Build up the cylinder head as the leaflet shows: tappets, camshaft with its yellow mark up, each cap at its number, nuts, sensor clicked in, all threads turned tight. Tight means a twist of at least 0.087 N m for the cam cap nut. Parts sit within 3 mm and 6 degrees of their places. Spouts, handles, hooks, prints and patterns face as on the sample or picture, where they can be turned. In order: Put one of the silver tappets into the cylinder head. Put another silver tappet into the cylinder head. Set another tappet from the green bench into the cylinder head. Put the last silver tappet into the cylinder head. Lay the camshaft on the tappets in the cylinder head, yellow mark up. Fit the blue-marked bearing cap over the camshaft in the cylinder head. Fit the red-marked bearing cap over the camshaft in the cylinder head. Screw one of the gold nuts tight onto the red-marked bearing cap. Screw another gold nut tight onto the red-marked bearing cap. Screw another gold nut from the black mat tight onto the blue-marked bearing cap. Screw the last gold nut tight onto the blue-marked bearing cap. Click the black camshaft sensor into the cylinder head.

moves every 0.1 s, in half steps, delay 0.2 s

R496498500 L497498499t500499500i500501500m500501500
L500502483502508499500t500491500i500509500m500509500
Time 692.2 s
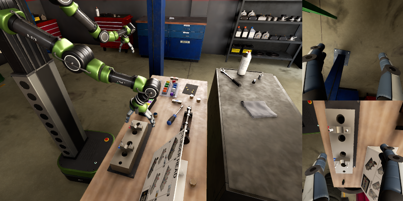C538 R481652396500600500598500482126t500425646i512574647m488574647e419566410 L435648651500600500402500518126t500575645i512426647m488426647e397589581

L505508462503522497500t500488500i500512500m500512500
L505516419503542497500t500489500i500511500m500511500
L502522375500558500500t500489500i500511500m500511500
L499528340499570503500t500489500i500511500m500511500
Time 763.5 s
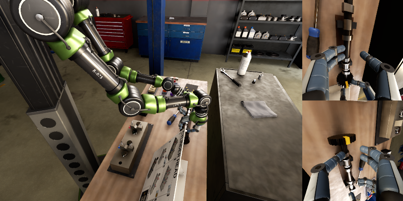C538 R545672400453587517418450530036t500473645i512526647m488526647e474598374 L556671435532594489588466468036t500527645i512474647m488474647e440602463

hold
hold
R496498501
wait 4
R497512497 L496512495
R495528493 L493528492500498500500
R495544493 L493544494
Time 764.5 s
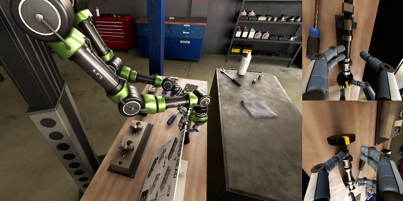C538 R545672400453587517418450530036t500473645i512526647m488526647e474598374 L556671435532594489588466468036t500527645i512474647m488474647e441602463

R497552497 L494554496
R497554499 L497556499
R496552500 L497554499
R496542500502498499500 L498544501
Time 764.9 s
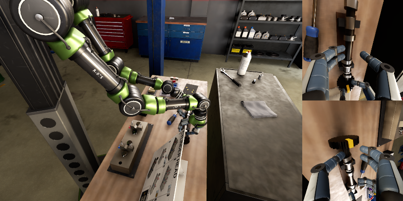C538 R544678399453587517419450530036t500473645i512526647m488526647e476597374 L556679434532594489589466469036t500527645i512474647m488474647e443601462

R496532500 L496534501
R496520500
R498510501500500500500 L496508500
R498502501
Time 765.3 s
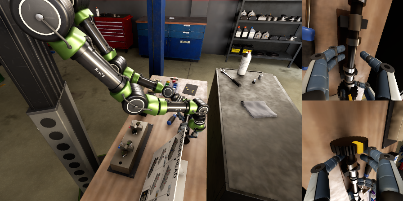C538 R544686399453586517418450528036t500473645i512526647m488526647e478595375 L556686434532594489589466469036t500527645i512474647m488474647e447599462

hold
Ri500500499
hold
hold
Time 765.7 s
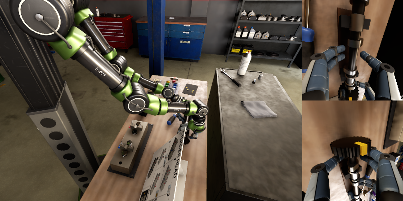C538 R544686399453586517419450529036t500473645i512526647m488526647e479595375 L556687434532594489589466469036t500527645i512474647m488474647e447599461

hold
Ri500500501
L496496501
hold
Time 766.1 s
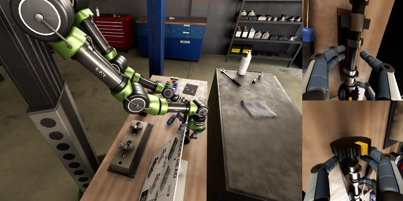C538 R544686399453586517418450529036t500473645i512526646m488526647e479595375 L556687434532594489589466469036t500527645i512474647m488474647e447599461

hold
L496496500
hold
L497496499
hold
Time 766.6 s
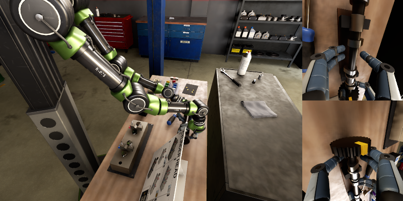C538 R544686399453586517418450529036t500473645i512526647m488526647e479595375 L556686434532594489589466469036t500527645i512474647m488474647e447600462

Rt500505500i500494500m500494500 Lt500496500i500506500m500505500
R499498498
Rt500505500i500494500 Lt500496500m500505500
Rt500505500i500494500m500494500 Lt500496500i500506500m500505500
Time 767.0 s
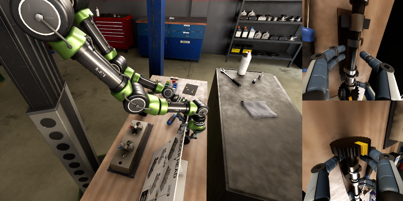C538 R544686399453586517418450529029t500476645i512523647m488522647e479595375 L556686434532594489589466469030t500524645i512477647m488477647e447599461

R499498498t500505500i500494500m500494500 Lt500496500i500506500m500505500
Rt500505500i500494500m500494500 Lt500496500i500506500m500505500
Rt500505500i500493499m500494499 Lt500496500i500506500m500505500
Rt500501500i500493499m500499499 Lt500496500i500506500m500505500
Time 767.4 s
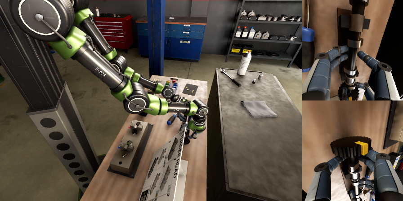C538 R545686399453586517418450529017t500482646i512516647m488516647e479595375 L556686434532594489589466469019t500519645i512484647m488483647e447599461

Rt500504498i500495498m500495498 Lt500501500i500501499m500505500
Rt500514494i500489496m500488496 Lt500496499i500505498m500504499
R498490501t500523489i500482492m500481493 L499490498t500486494i500512495m500510496
R498476501t500526487i500480491m500480491 L499476498t500476489i500519492m500517492
R493450503500502500500t500523489i500482492m500482492 L497450499500504500500t500474487i500521490m500519490
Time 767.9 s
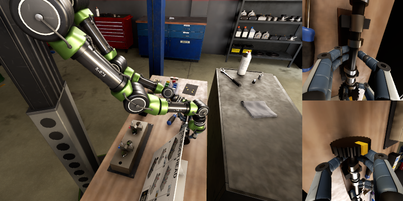C538 R545686399453586517419450529014t500483645i512514647m488514647e479595375 L556686434532594489589466469016t500519645i512486647m488486647e447600461

R482418505500508500500t500525487i500481491m500481491 L493416503499508498500i500522490m500520491
R449402517500522500500 L473400508500522500500t500476488m500520491
R403396533500544500500 L451400512500542500500
R358404550500564500500 L430404514500564500500
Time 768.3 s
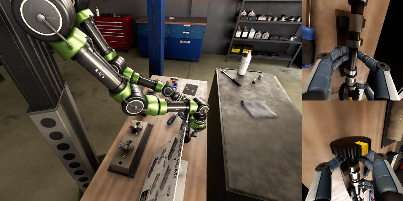C538 R544679399453586518419450531013t500484644i512513647m488513646e472599373 L556679434531594488588466467013t500516644i512486647m488486647e441602463

R324414567500582500500 L412410510497584499500
R304422581500594500500 L399416504497596497500
R294440594503602501500 L384436499497604499500
R292458601503604501500 L369456494497606499500
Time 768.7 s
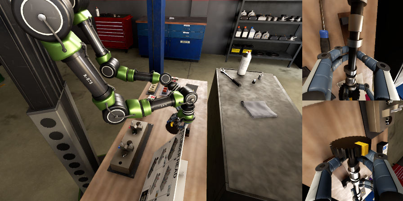C538 R522665407462587532434451557013t500484644i512513646m488513646e446608369 L545665435525595479572467439013t500516644i512486647m488486647e432606468

R302480604503602501500 L360480492498604501500
R319496599501596502500 L362496491498596501500
R354504582501580502500 L379506493498580501500
R392506560501560502500 L405508493499560503500
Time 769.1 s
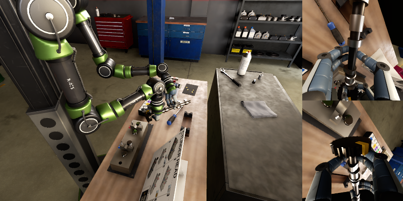C538 R490659423486587548474450583012t500484644i512513646m488513646e424609357 L525659434511594468528466410013t500516644i512486647m488486647e427607470

R434504536501536502500 L441504497499538503500
hold
L487498499
hold
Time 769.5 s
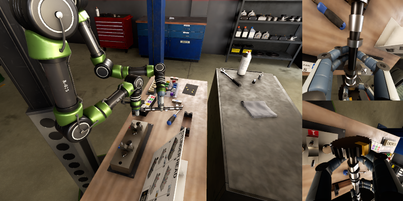C538 R474660432502587549502451587012t500484644i512513646m488513646e422608351 L510660433499594466498466406013t500516644i512486647m488486647e425607470

hold
hold
L496494501
R497484499e500488500 L498484501t500477489m500521490e500488500
R497468499e500470500 L498466501e500470500
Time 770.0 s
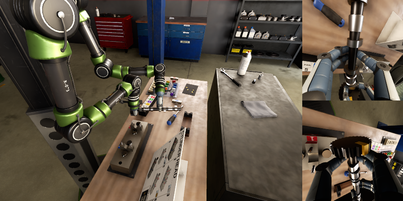C538 R473660433501587550503450587012t500484644i512513646m488513646e422608351 L510661433498594466497466406013t500516644i512486647m488486647e425607470

R497450499e500454500 L498448501e500454500
R497440499e500446500 L498438501e500446500
R497442499e500444500 L498442501e502444499
R497456499e500456500 L497454499e502456499
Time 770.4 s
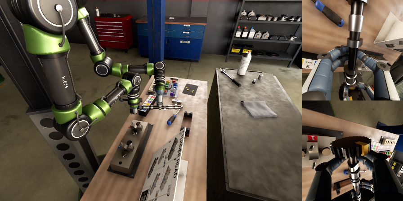C538 R473653433501587550503450587012t500484644i512513646m488513646e422602351 L510653433498594466497466406013t500516644i512486647m488486647e425602470

hold
L498486501
hold
hold
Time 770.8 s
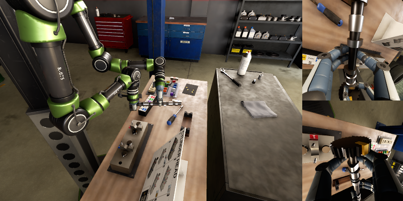C538 R473650433501587550503450587012t500484644i512513646m488513646e422597351 L510650433498594466497466406013t500516644i512486647m488486647e425596470

hold
hold
B500502497
B499504491
B498508484
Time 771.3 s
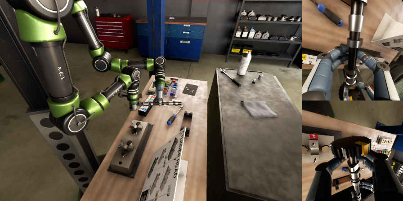C538 R473650433502587550503450587012t500484644i512513646m488513646e422597351 L510649433498594466497466406013t500516644i512486647m488486647e425596470

B497511478
B497515471
B496518465
B495521459
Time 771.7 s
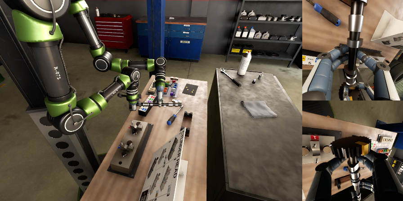C538 R473650432504587550507450586012t500484644i512513646m488514646e416597354 L509649430496594466492466406013t500516644i512486647m488486647e427596472

B495523453
B495526447
B494529442
B494531437
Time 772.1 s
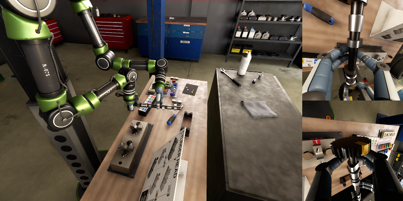C538 R471649431511587549519450585012t500484644i512513646m488513646e403597361 L507649424492594467480466408013t500516644i512486647m488486647e431596478

B494533433
Rt500524489m500480491 B493535429
B493537426
B493539423
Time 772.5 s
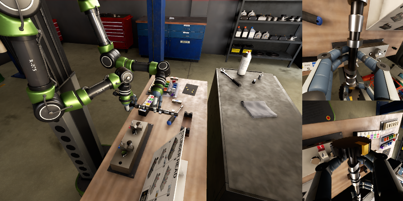C538 R467650430521587545537450578012t500484644i512513646m488513646e388597375 L501649415485594470460466415013t500516644i512486647m488486647e438596483

B493540420
R499496503 B493541418
B493542417
B492542417
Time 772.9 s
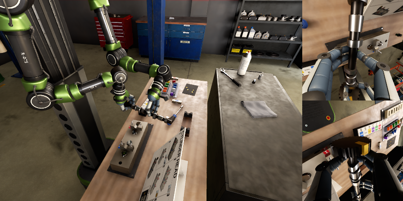C538 R464649429530587540553450569012t500484644i512513646m488513646e373597396 L494649408479594473443466425013t500516644i512486647m488486647e448596488

Lt500478490m500521489 B492542416
B493541416
B493541417
B493541419
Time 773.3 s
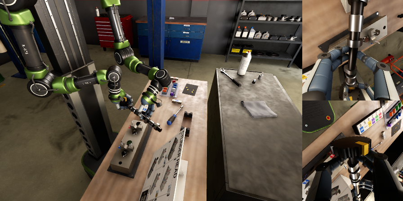C538 R460649430540587529570450551012t500484644i512513646m488513646e363597420 L482649401472594481424466445013t500516644i512486647m488486646e460596491

B493540421
B493538423
B493537426
B493535429
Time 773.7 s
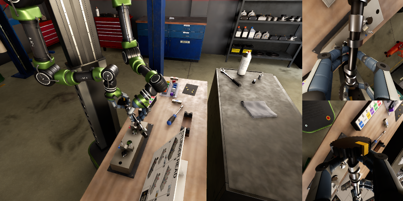C538 R457649431546587520580450535012t500484644i512513646m488513646e360597445 L472649398469594487414466462013t500516644i512486647m488486646e471596491

B493533433
B494531438
B494529443
B495526448
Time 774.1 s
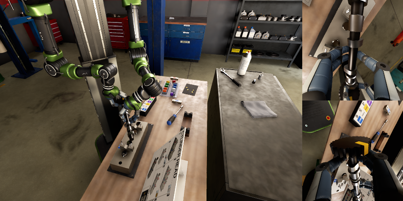C538 R454649433549587510585450517012t500484644i512513646m488513646e363597467 L462649398467594494408466482013t500516644i512486647m488486646e480596488

B495523454
B496520460
B496517465
B497514471
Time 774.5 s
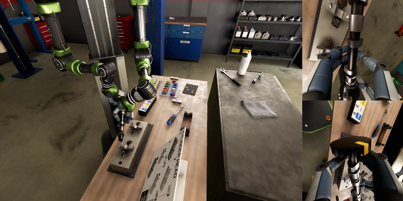C538 R452649435550587502587450504012t500484644i512513646m488513646e367597481 L455649399466594499406466496013t500516644i512486647m488486646e486596486

B497510478
B498507485
B499504492
hold
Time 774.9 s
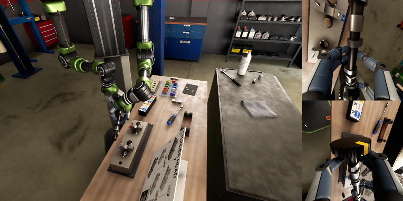C538 R451649436550587498587450497012t500484644i512513646m488513646e369597488 L451649399466594502406466503013t500516644i512486647m488486646e489596484

hold
R522508491499508498500 L514506492499508498500
R551524483498516494500 L531522482498516494500
R590544466496526491500 L558542467497526493500
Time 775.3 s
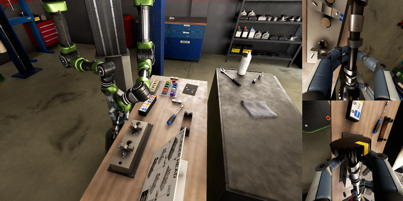C538 R452650436550587498587450495012t500484644i512513646m488513646e370597488 L451650399466594502406466505013t500516644i512486647m488486646e489596483

R618560455496534489500 L576556458498534490500
R619562452496534489500 L576560458498536488500
R602560459496530491500 L566556464496532491500
R567552474498520494500 L542550480
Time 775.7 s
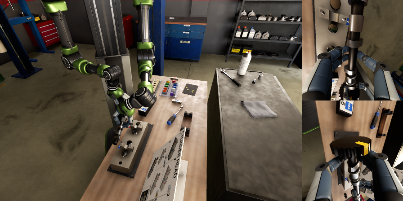C538 R465657430553584489583446485013t500484644i512513646m488513646e380598480 L459657394471595505406470518013t500516644i512486647m488486646e490593471

R534546489499512496500 L522542491499512496500
R511530500 L507528502
hold
R497504503
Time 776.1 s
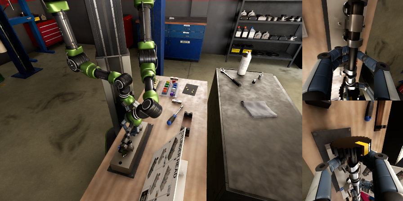C538 R477667426554583483579444476013t500484645i512513646m488513646e387598476 L467666390475596508408473529013t500516644i512486647m488486646e492590464

hold
L500496500
hold
hold
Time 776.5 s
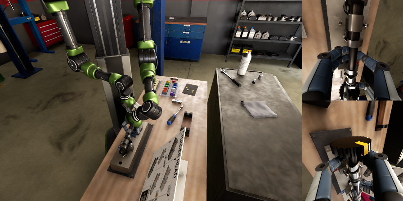C538 R476668426554582482579443476013t500484644i512513646m488513646e387598476 L467667391475597508408474529013t500516644i512486647m488486646e492589463

hold
hold
hold
R501502502499502496500 L501500502499500496500
R504508499497502493500 L502506499497502493500
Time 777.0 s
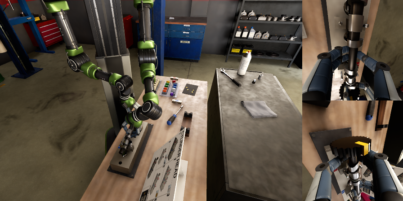C538 R476668426554582482579443476013t500484645i512513646m488513646e387598476 L467667391475597508408474529013t500516644i512486647m488486646e492589463

R502514499 L503510501
R501516502 L501514502
R499520503 L501518502
R499522503 L499522503
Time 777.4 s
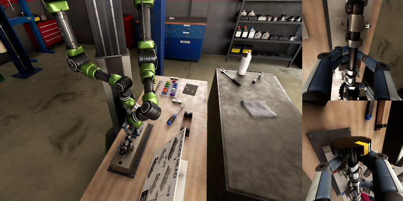C538 R477670425556581481577441476013t500484644i512513646m488513646e387598476 L467670390478597507407477530013t500516644i512486647m488486646e491589463

R499520503 L501520502
R499518503 L499516503
L501510502
R500504500
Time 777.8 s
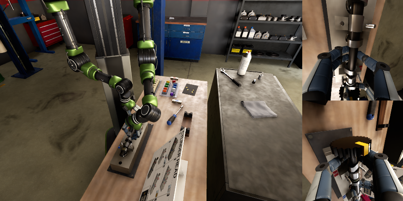C538 R477674426556580481577441476012t500484645i512513646m488513646e388598476 L467673391478597507407477530013t500517645i512486647m488487646e492588461

hold
hold
hold
L498498501
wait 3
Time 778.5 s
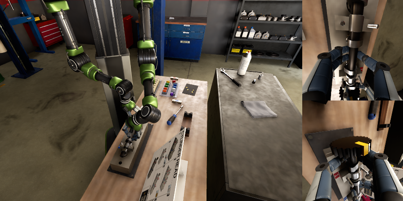C538 R477675426556580481577441476012t500484644i512513646m488513646e388598476 L467674390478597507407477530013t500517645i512486647m488487646e492588460

R500502500t500518492i500485493m500484493 L499502503t500483493i500517493m500516492
Rt500506498i500495498m500495498 Lt500494498i500506498m500506498
Rt500499500i500501500m500501500 Lt500501500i500499500m500499500
Rt500498500i500502500m500502500 Lt500502500i500498500m500498500
Rt500497500i500503500m500503500 Lt500503500i500497500m500497500
Rt500496500i500504500m500504500 Lt500504500i500496500m500496500
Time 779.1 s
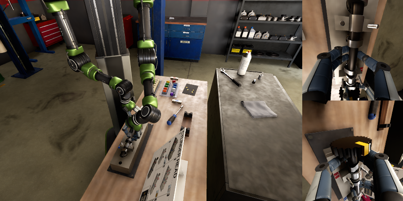C538 R477675425556580481577441476016t500482645i512515647m488515647e388598475 L467674390478597506407477530017t500519645i512485647m488485646e492588460

Rt500493500i500508500m500509500 L499498503t500507500i500492500m500492500
Rt500495501m500509500 Lt500505500
Rt500496501m500505500 Lt500502500
Rt500496501m500501500
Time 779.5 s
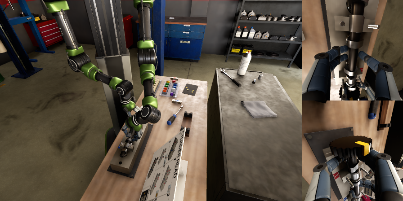C538 R478675425556580481577441476028t500478645i512522647m488524647e388598475 L467675390478597507407477530031t500525645i512477647m488478646e492588460

Rt500496501 Lt500499501
Rt500495501
hold
Rt500494502
hold
Rt500494502
R497502503t500494502
Rt500493502
hold
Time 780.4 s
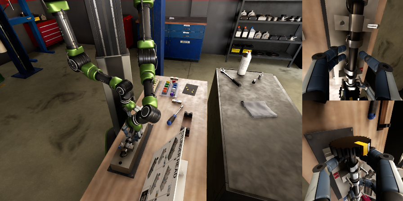C538 R478674425556580481577440476030t500477646i512524647m488524647e388598475 L467675390478597507407477530031t500524646i512476647m488476646e492588460

L498500501
Rt500492501
hold
hold
Rt500492501
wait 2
R497478503t500490502i500501500m500501500 L498472501t500508500i500492500m500492501
R496448501 L501446504500498500500t500517500i500484500m500484501
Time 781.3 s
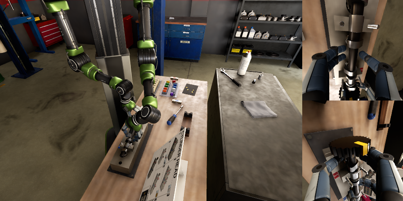C538 R478674425556580481577440476031t500476645i512524647m488524647e388598476 L467675390478597507407477530031t500524646i512476647m488476646e492588460

R493404498500496500500t500491501 L517418517499492498500t500524500i500477500m500476500
R482374492501490504500t500502499i500501500m500501500 L540408536499482496500t500522499i500478499m500478499
R444374477502470512500t500506499 L573424566498466494500i500485499
R406390457504448522500t500507499 L603452591499452492500
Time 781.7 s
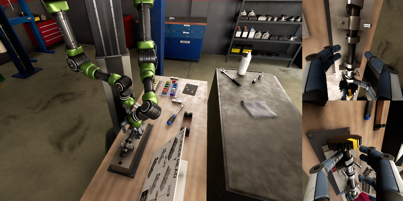C538 R476663425556581482577441477041t500467647i512525647m488525647e386598477 L469665392479598506406478527073t500546646i512456647m488456647e492591468

R381410434500432528500 L623476609498442490500t500503500
R369420422494424530500 L632486616500438489500
R362428420491420531500 L635490618502438489500
R356432425489418534500 L635492618502436489500
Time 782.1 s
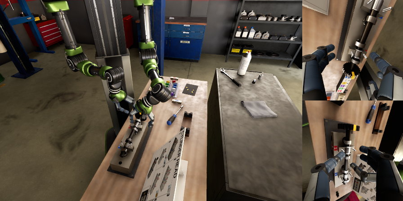C538 R461647416549587499587451504035t500473646i512525647m488525647e385598476 L487659407482598499402482500087t500553645i512449646m488449646e492597491

R343434436490416540500 L635494618504436488500
R335434443489416543500 L636494619504436488500
R333434444484416542500 L635494618506436487500
R336436441480416538500 L635494618506436487500
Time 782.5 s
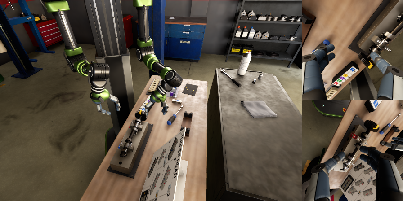C538 R438636405530595511583468546035t500473646i512525647m488525647e385598474 L508657425488599495407488466088t500553645i512448646m488449646e486598507

R344436440476418533500 L635494618508436488500
R355440440475422529500 L635494618509434490500
R378448450476436522500 L630502622509424490500
R406460461480450516500 L618514624510412492500
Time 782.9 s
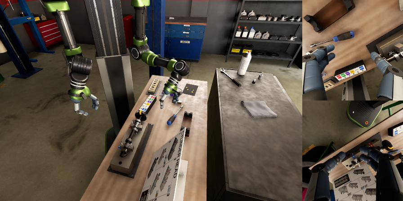C538 R413627395508599509558488580035t500473646i512525647m488525647e383598477 L529656443495600496423494436088t500553645i512448646m488449646e479597511

R441474475485468510500 L594528622509396495500
L570540615507386495500
R486494497 L542552604505378496500
L524558596503376497500
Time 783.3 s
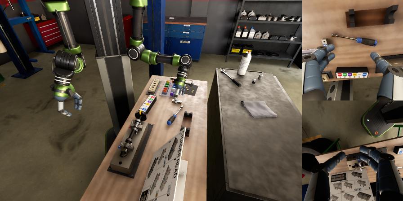C538 R401621389501600500539499592035t500473646i512525647m488525647e381598481 L547661464499600499473498404088t500553645i512448646m488449646e472596509

L510562588504374499500
L502564585502374499500
L499566582502374499500
L498566580501376497500
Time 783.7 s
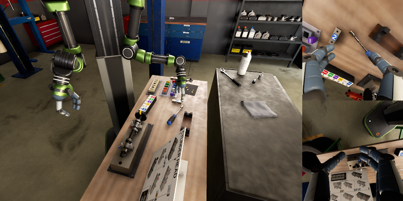C538 R401621389500600500539500592035t500473646i512525647m488525647e381598481 L548669476499600500532500405088t500553645i512448646m488449646e461593507

L499562575503384497500
L498558567503396497500
L498554552501420497500
L500550534500446496500
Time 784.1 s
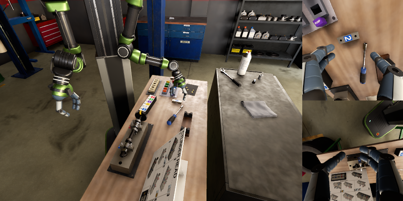C538 R401621389500600500539500592035t500473646i512525647m488525647e381598481 L548679488499600500583501444088t500553645i512448646m488449646e454591506

L501536519501470497500
hold
L500508506
hold
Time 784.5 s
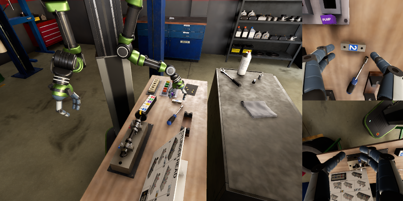C538 R401621389500600500539500592035t500473646i512525647m488525647e381598481 L548685492500600500593500464088t500553645i512448646m488449646e454591506

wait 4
L500500500
R499500503
L503500501
hold
